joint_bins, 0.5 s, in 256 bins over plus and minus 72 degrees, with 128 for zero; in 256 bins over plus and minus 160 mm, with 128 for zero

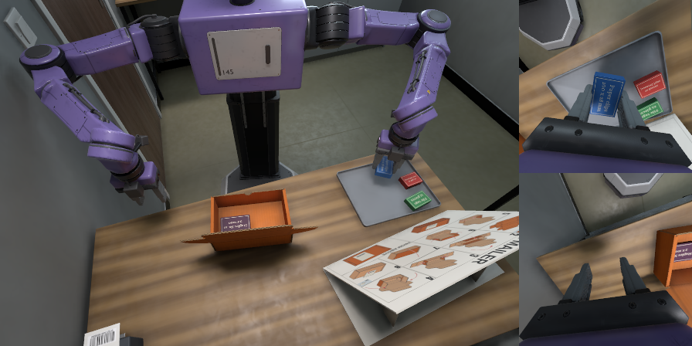R joints 102 63 76 110 -55 -102 73, 477 -273 976, 0 0 -100, -9 100 0, 50. L joints 130 99 40 125 -68 -102 39, 372 399 912, 0 -1 -100, 36 93 0, 44. Torso joints 772. Base. Camera 839 37 1579, -57 -2 -82, 3 100 -5

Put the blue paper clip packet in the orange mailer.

128 128 128 128 128 127 128 136 121 75 136 119 144 154 106 113 127 128 128 128
